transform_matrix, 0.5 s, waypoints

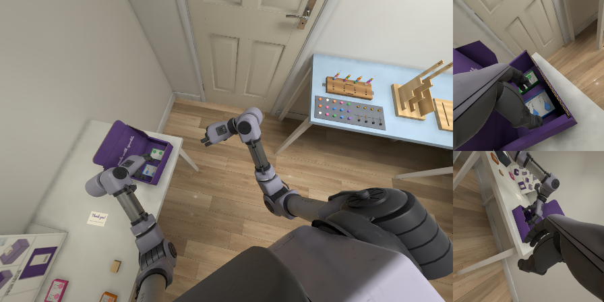R 463 -107 943, 36 20 -91, 7 97 24, 38, tips 16 20 124, 23 73 125, 5 73 125, -11 40 66, -27 38 59. L 534 226 855, 0 0 -100, -68 73 0, 68, tips 16 -5 124, 24 -86 126, 5 -89 126, -11 -40 66, -27 -37 59. Base. Camera 205 -27 1583, 27 -16 -95, -52 -86 0
right matrix: -0.932 0.068 0.357 0.463 0.148 0.968 0.201 -0.107 -0.332 0.240 -0.912 0.943; gripper: 0.038; thumb: 0.016 0.020 0.124; index: 0.023 0.073 0.125; middle: 0.005 0.073 0.125; ring: -0.011 0.040 0.066; little: -0.027 0.038 0.059
left matrix: -0.733 -0.680 -0.001 0.534 -0.680 0.733 0.003 0.226 -0.002 0.003 -1.000 0.855; gripper: 0.068; thumb: 0.016 -0.005 0.124; index: 0.024 -0.086 0.126; middle: 0.005 -0.089 0.126; ring: -0.011 -0.040 0.066; little: -0.027 -0.037 0.059
base: 0.000 0.000 0.000

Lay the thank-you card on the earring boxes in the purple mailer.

right thumb: 0.015 0.021 0.124; index: 0.022 0.073 0.125
left matrix: -0.710 -0.704 -0.002 0.483 -0.704 0.710 -0.008 0.293 0.007 -0.004 -1.000 0.931; gripper: 0.065; thumb: 0.016 -0.007 0.124; index: 0.024 -0.087 0.125; middle: 0.005 -0.087 0.126; ring: -0.012 -0.041 0.065
